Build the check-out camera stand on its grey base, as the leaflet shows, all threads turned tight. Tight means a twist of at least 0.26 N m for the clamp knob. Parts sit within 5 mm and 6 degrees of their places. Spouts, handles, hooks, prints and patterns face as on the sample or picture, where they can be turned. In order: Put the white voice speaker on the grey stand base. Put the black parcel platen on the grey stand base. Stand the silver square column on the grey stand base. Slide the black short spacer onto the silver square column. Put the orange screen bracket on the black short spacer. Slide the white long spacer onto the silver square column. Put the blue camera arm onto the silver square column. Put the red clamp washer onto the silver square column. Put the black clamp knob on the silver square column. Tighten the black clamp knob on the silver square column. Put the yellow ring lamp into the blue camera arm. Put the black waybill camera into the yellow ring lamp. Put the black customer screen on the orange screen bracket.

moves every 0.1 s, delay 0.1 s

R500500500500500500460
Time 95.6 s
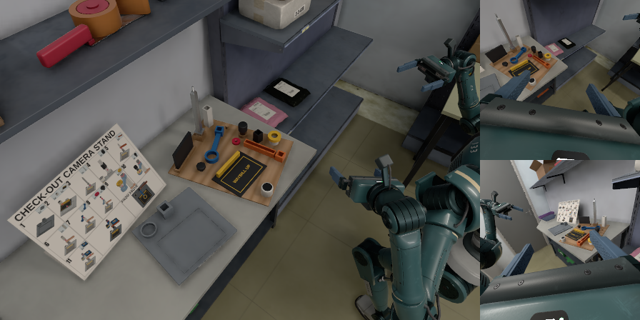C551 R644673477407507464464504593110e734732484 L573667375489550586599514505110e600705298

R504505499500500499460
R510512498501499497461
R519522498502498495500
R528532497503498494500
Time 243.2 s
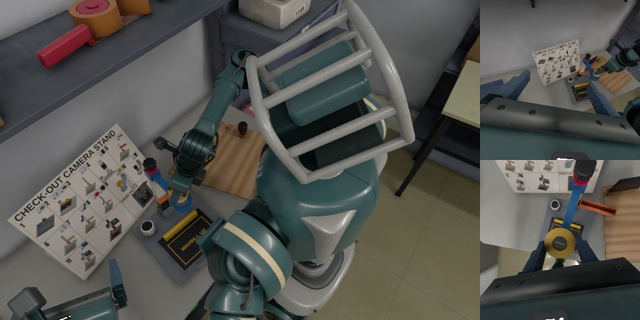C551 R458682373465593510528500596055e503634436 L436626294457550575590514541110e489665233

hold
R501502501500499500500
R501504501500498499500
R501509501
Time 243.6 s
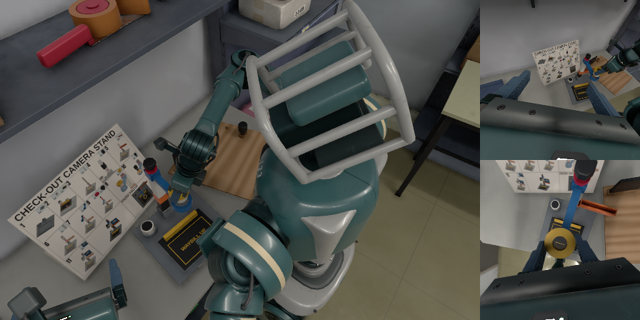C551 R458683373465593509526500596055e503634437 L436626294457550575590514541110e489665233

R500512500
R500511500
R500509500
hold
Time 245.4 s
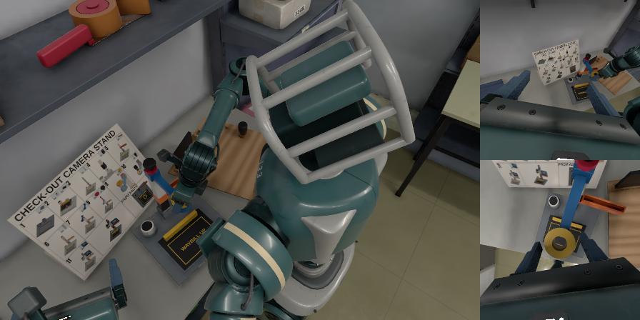C551 R458694373466594509526500596080e503640437 L436626294457550575590514541110e489665233

hold
R500498499
R503491499
R506483499
R509476499
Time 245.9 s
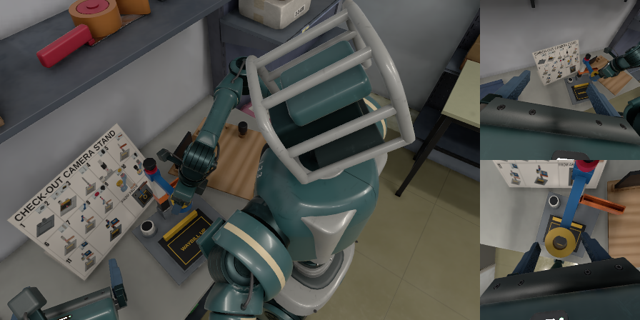C551 R459691373466593509526500596080e503638437 L436626294457550575590514541110e489665233

R511474500
R509483505500502500500
R508495513500503499500
R509504527500505500500
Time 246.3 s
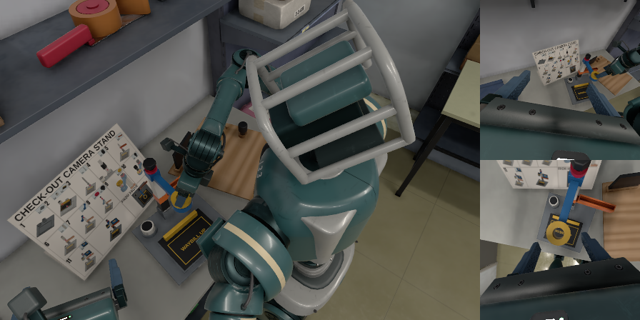C551 R463683373466593509527500596080e504634438 L436626294457550576590514541110e489665233

R513510538500507500500
R516514545500508500500
R517517548500507499500
R517519548500506499500
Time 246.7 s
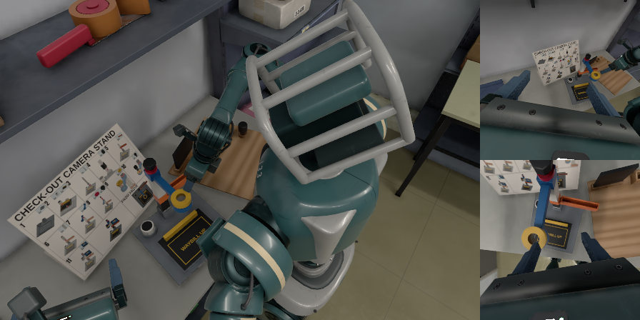C551 R468686388467593512536501593080e513636450 L436626294457550576590514541110e489665233

R517520547500506500500
R517520547501506500500
R517520547501505500484e544510526
R517521547500504500500e547510523
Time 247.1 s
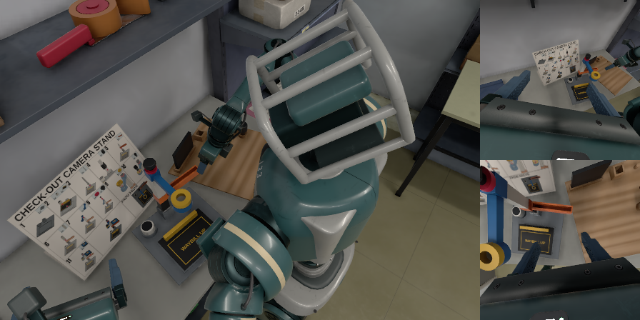C551 R476695409468594515545500589080e530642465 L436626294457550576590514541110e489665233

R517522546500504500500e547510518
R516523546500504500500e545509513
R516523546500504499500
R516522546500505499500
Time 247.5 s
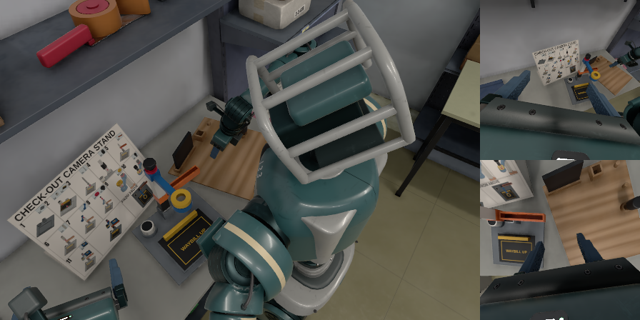C551 R483705429469594517550501587064e551646473 L436626294457550576590514541110e489665233

R517522546500505500500
R517523547500505500500
R517523547501505500500
R517523546501505500500e531502498
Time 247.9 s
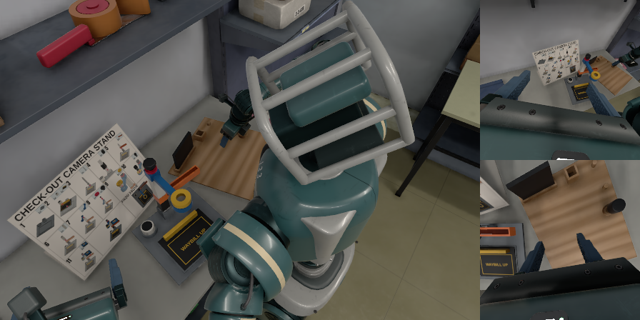C551 R490714449471594519556501583064e570650475 L436626294457550576590514541110e489665233

R517522546500505500500
R516521546500506500500
R517522546500507500500
R516521545500507500500
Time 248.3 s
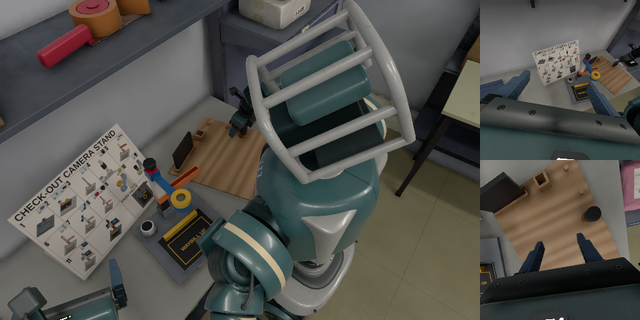C551 R498724470473594521563501578064e582652474 L436626294457550576590514541110e489665233

R516519542500507500500
R512515533500506500500
R508510522500505500500
R504504511
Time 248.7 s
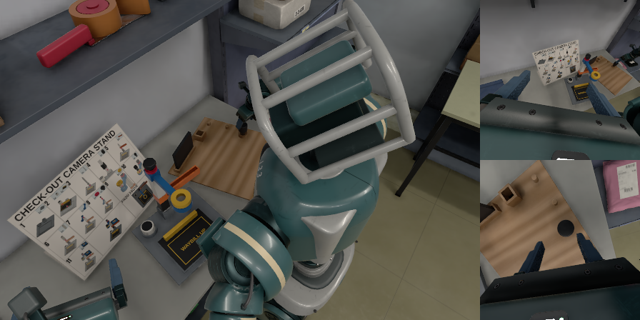C551 R504732487475594524570501571064e587653473 L436626294457550576590514541110e489665233

hold
R500500500
hold
hold
hold
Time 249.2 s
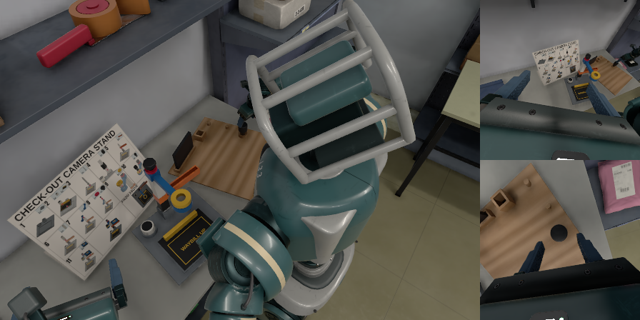C551 R505733490475594524572501570064e587654473 L436626294457550575590514541110e489665233

R499500499
hold
hold
hold
R498507502
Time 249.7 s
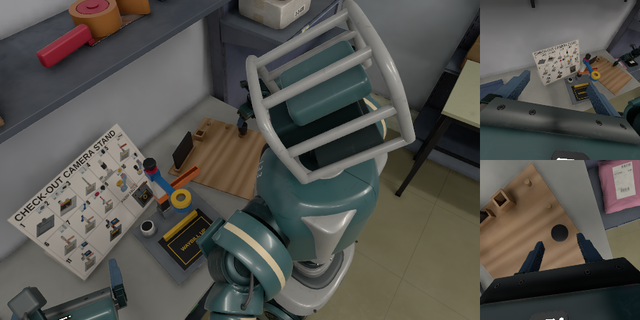C551 R505733490475594524572501570064e587654473 L436626294457550575590514541110e489665233

R495516504e490503502
R493523506e487506502
R493525506e484507502
R495521505e487508501
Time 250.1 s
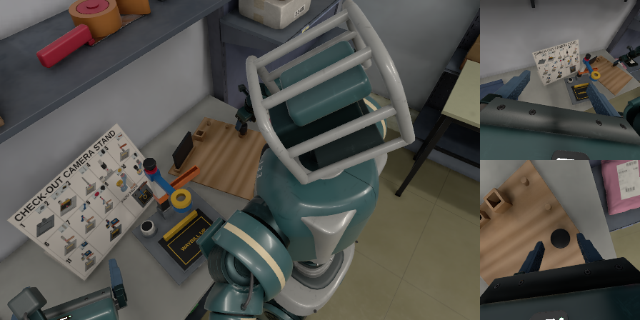C551 R503741492475594524572501570064e583656473 L436626294457550575590514541110e489665233

R496514504
R498507502
R500502500
hold
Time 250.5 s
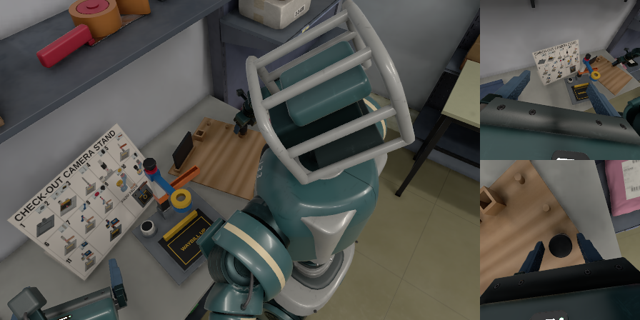C551 R502746493475594524572501570064e579658474 L436626294457550575590514541110e489665233

R500500500500500500469
hold
R500500500
hold
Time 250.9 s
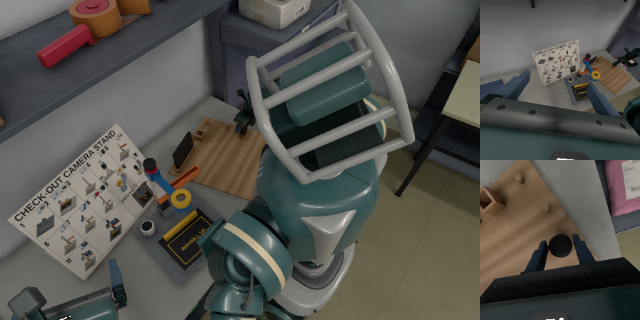C551 R502746493475594524572501570044e579658474 L436626294457550575590514541110e489665233

hold
hold
R500499500
R500491500
R500481500
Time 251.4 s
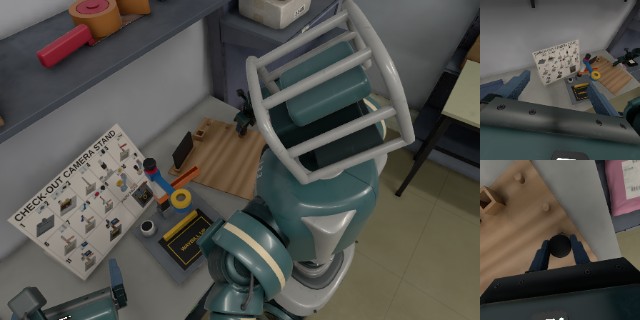C551 R502746493476594524572501570039e579658474 L436626294457550575590514541110e489665233

R499474499
R498472497
R496477488500498500500
R492482479500495500500
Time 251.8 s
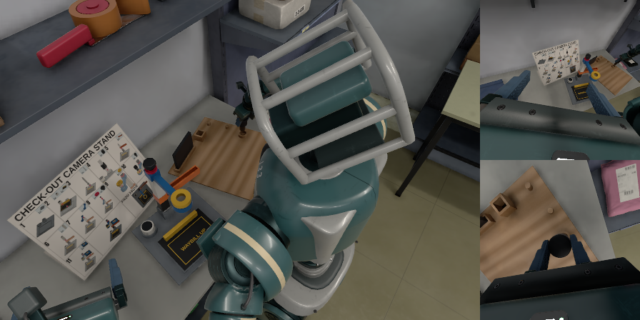C551 R501735492475594524572501570039e582655474 L436626294457550575590514541110e489665233

R488481468501493500500
R485476460501493500500e492493502
R483472456500493500500e489490503
R483471457499493500500
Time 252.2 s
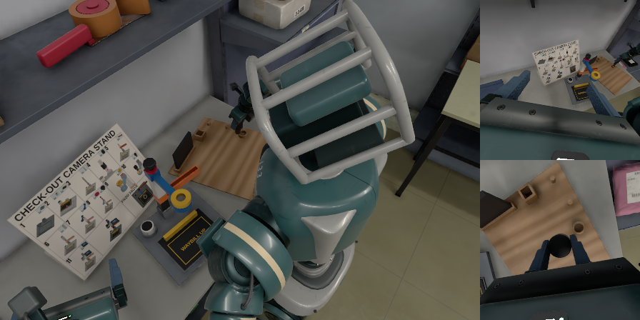C551 R496726477473593523564500577039e581653474 L436626294457550575590514541110e489665233

R484471457499494500500
R484470456500494500500
R484469456500494501500
R484468457500495501500
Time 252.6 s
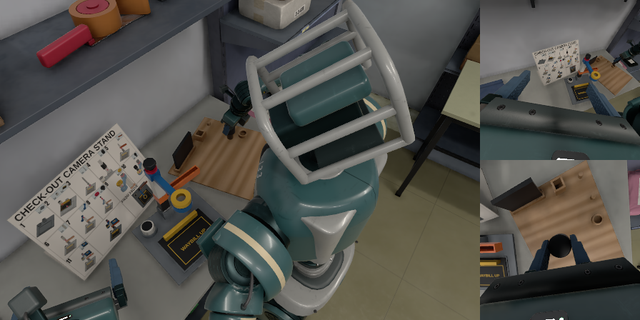C551 R489713458471594520557500582039e573649475 L436626294457550575590514541110e489665233

R485468458500495500500e468486500
R484468458500495500500e465483497
R484469457500495500500e463483495
R484470456500496500500e459484491
